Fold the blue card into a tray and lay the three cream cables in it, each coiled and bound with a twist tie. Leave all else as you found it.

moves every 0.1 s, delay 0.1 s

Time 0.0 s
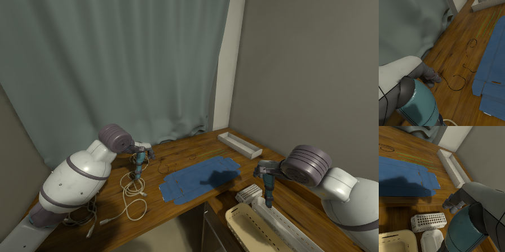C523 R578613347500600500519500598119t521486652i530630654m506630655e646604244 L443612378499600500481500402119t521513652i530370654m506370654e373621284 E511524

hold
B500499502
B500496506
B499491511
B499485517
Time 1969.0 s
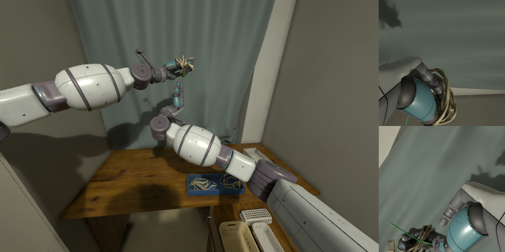C522 R487516420513410541520543588011t521536653i523580655m508554593e567584330 L499491426594466509497468405000t520445650i532436654m506437652e376525311 E500523

R500494498t500501500
R500487497t500504500i500497500 Lt504484493i497514494m501504498
R500484497m500500499 Lt503487495i497512495m501503499
R500487499t500501500i500500501m500500499e500492502 Lt503489496i497510496m500502499
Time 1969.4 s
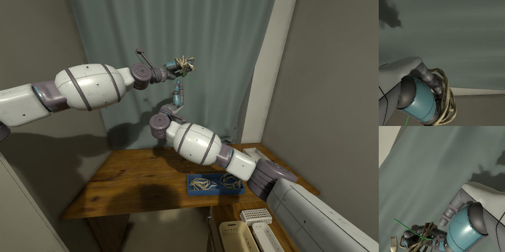C522 R487513419513410541520543588009t521538653i523579655m508554593e567583330 L499491426594466509497468405000t520445650i531436654m506437653e376525311 E500523

R500489501i500501500m500500499e500492502 Lt503491497i498510496m500502499
R500490502t501504499i501496499e499493502 Lt503491497i499509496m500501499
R500492503t500501500i500498500m500500501e498495502 Lt503492498i500509497
R500493503t500501500i500497500m500500501e499495502 Lt503492498
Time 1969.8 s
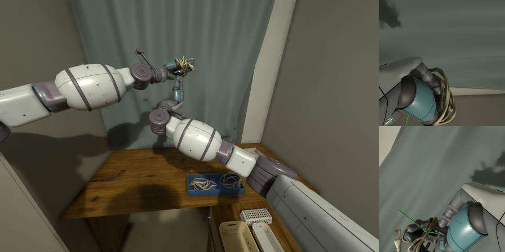C522 R487509420513410541520543588005t522540653i524577654m509554592e566580331 L499491426594466509497468405000t520446651i530435654m506436653e376525311 E500523

R500494501t500504499i500494499m500500498 Lt503493498i499508497
Rt500499501i500501500m500501500
Ri500502500m500500501
Rt500497501m500500501
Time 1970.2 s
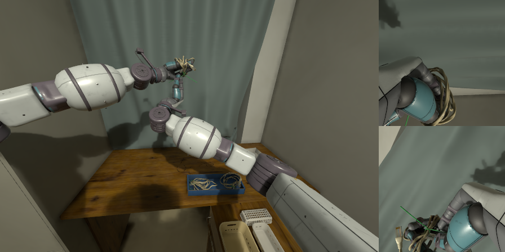C522 R487507420512410541520543588002t522542652i524573654m509554592e566579332 L499491426594466509497468405000t520446652i530435654m506436653e376525311 E500523

Lm500502500
hold
L500499500
hold
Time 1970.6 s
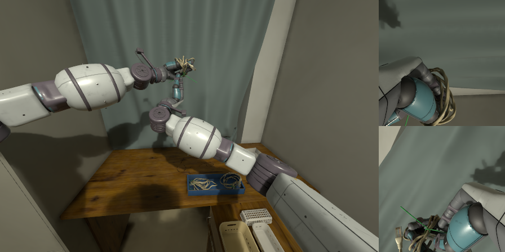C522 R487507420512410541520543588006t521539653i524577655m509555593e566579332 L499491426594466509497468405000t520446652i530435654m506436654e376525311 E500523

R500500500 L500499500
hold
hold
Rt500504500i500498500
Rt500506500i500496500
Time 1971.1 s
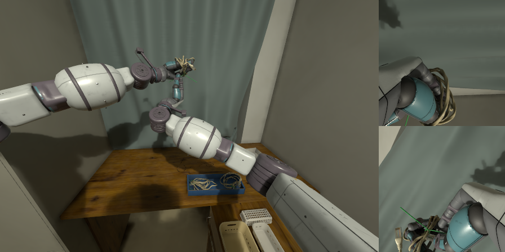C522 R487507420512410541520543588006t521539653i524577655m509555593e566579332 L499490426594466509497468405000t520446652i530435654m506436654e376525311 E500523

hold
Rt500505500i501496500
Rt500505500i501496500
Rt500505500i501496500
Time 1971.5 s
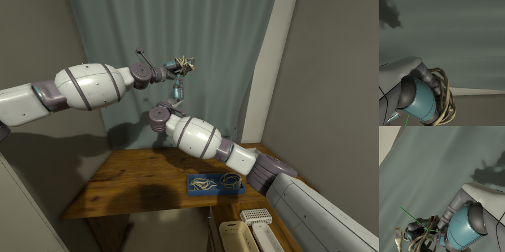C522 R487507420512410541520543588000t522545653i524573655m509554593e566579332 L499490426594466509497468405000t520446652i530435654m506436654e376525311 E500523

Rt500505500i500496500
Rt500505500i500496500
Rt500505500i500496501
Rt500506500i501495500
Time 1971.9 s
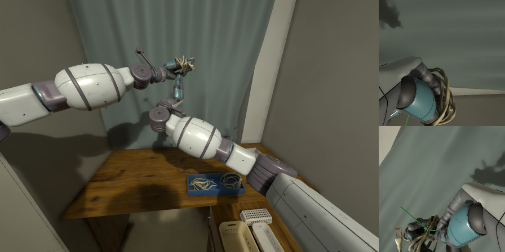C522 R487507420512410541520543588000t522550654i525569655m509554593e566579332 L499490426594466509497468405000t520446652i530435654m506436654e376525311 E500523

Ri501494499
Rt500504499i501493498
Rt500507497
Rt501512496i502489497m500500496
